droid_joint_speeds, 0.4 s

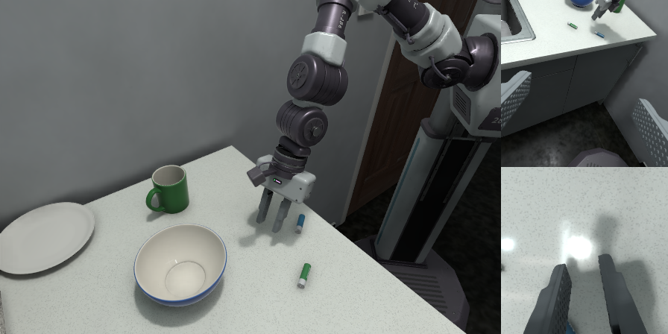R joints -21 134 -28 110 -19 4 -29, 417 -579 39, 28 -20 -94, -48 -88 4, 28. L joints 87 50 -38 142 -61 18 -58, 359 24 285, 13 -86 -49, -99 -15 1, 104. Torso joints 693. Camera 854 -561 536, -78 -10 -62, -13 99 1

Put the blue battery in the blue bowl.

[0.53, 0.01, -0.22, 0.56, -0.09, -0.12, -0.60, 0.73, -0.01, 0.00, -0.01, -0.02, 0.00, 0.00, -0.02, 0.00, 0.000]
